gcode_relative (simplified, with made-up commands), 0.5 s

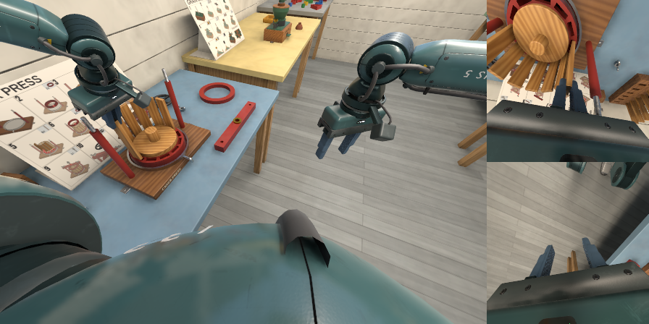R 447 -120 899, 0 1 -100, -49 87 0, 54. L 385 439 927, 7 42 -91, -98 19 1, 9. Base. Head 14 51. Camera 103 19 1221, 61 16 -77, 25 -97 0

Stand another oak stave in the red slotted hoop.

T2 G91 G1 X2.8 Y0.9 Z-28.6 A0.0 B0.0 C0.0 S0.0
